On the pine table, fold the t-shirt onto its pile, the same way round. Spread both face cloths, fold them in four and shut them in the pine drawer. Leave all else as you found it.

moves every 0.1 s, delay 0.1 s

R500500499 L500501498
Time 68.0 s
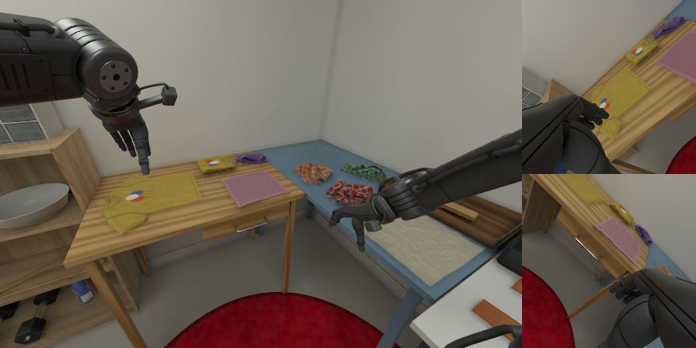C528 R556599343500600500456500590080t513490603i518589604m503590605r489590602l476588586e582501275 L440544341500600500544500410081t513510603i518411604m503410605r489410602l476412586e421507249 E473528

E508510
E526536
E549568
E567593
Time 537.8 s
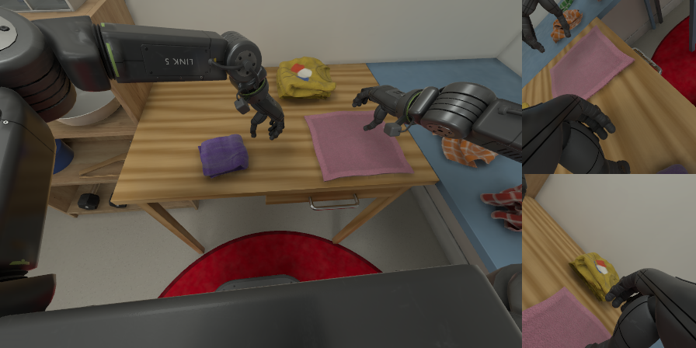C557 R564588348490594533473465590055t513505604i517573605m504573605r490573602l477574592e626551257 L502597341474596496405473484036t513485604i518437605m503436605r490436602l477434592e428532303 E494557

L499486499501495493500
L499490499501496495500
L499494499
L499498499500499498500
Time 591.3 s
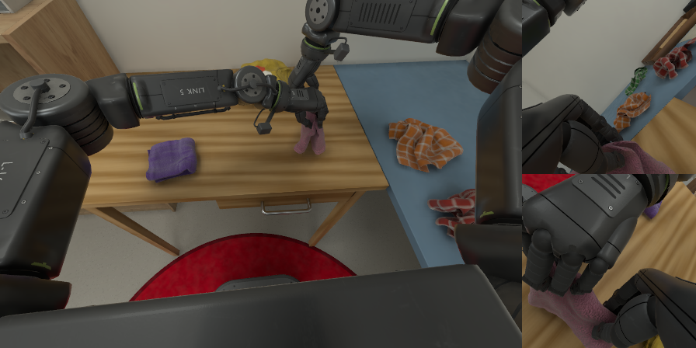C557 R532586366550587504414550492005t513526606i518544606m503543606r489539602l476540592e577525312 L534586345548586513413549497006t511476604i520457606m503457608r489459604l476460592e428548307 E494557

R492505498501500492500 L492505498501500491500
R494504498501500494500 L493505498501500494500
R496502498 L496503498
L498502498500500498500i496517492
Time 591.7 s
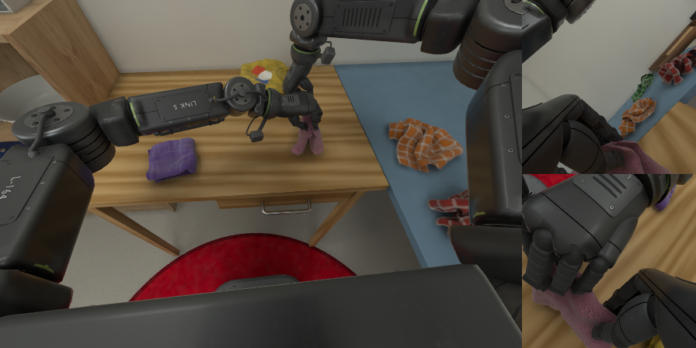C557 R530587366557582505418557492005t513525606i518544606m503543606r489539602l476540592e572524313 L532587344556582514418557498006t511475604i520457606m503456608r489459604l476460592e424558305 E494557

R499501499500500499500
hold
hold
hold
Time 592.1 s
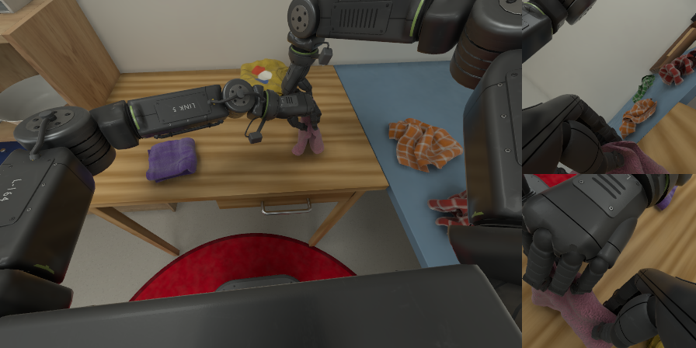C557 R530587366558581505419558492005t513525606i518544606m503543606r489539602l476540592e571524314 L532587344557581514419558498006t510475604i518457606m503456608r489459604l476460592e423560304 E494557

hold
hold
R501500499
hold
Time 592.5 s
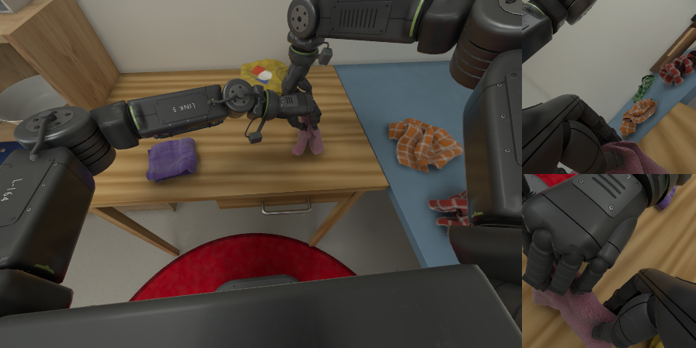C557 R530587366558581505419558492005t513525606i518544606m503543606r489539602l476540592e571524314 L532587344557581514419558498006t510475604i518457606m503456608r489459604l476460592e423560304 E494557

hold
hold
hold
hold
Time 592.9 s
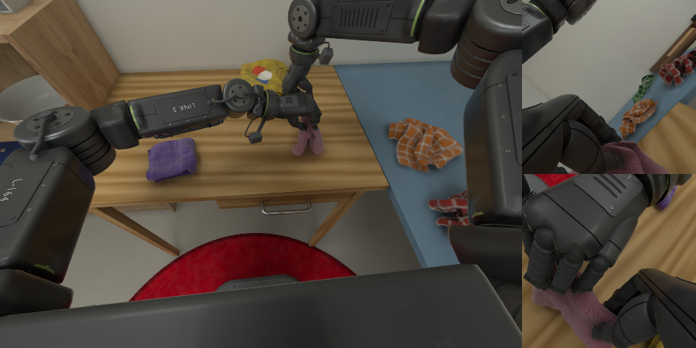C557 R530587366558581505419558492005t513525606i518544606m503543606r489539602l476540592e571524314 L532587344557581514419558498006t510475604i518457606m503456608r489459604l476460592e423560304 E494557

hold
hold
hold
R498501498 L498501499
R496502498 L496502498
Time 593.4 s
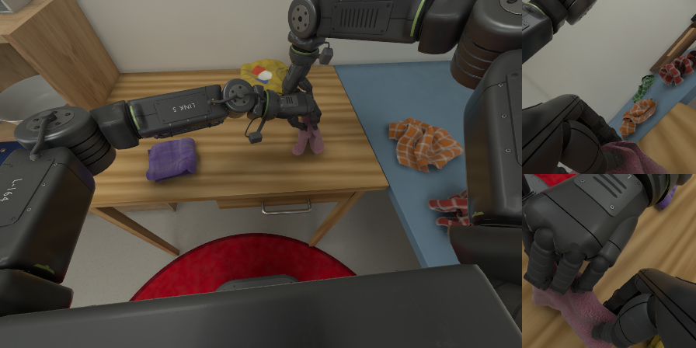C557 R530587366558581505419558492005t513525606i518544606m503543606r489539602l476540592e571524314 L532587344557581514419558498006t510475604i518457606m503456608r489459604l476460592e423560304 E494557

R494503498501500499500 L494503498500500499500
R492504498 L492504498
R490505497501500498500 L490506497
R487506497e486499503 L487507497500500499500
